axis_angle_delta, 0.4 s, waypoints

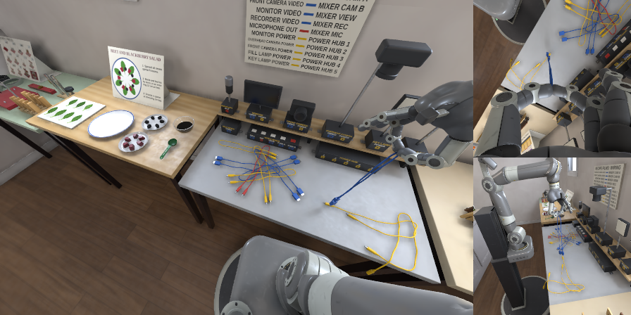R 378 -137 389, 8 5 -100, 87 49 10, 0, tips 0 -10 159, 30 95 176, 0 8 162, -30 95 176. Base. Head 16 52. Camera 12 177 700, 59 17 -79, 28 -96 0

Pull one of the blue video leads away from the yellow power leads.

position: 0.0 0.0 0.0; rotation: 0.31 0.76 0.57 0.2; thumb: 0.0 2.2 -1.8; index: 0.0 0.1 -0.1; middle: 0.0 -3.4 -3.0; ring: 0.0 0.0 0.0
base: 0.0 0.0 0.0
head: 0.1 0.0
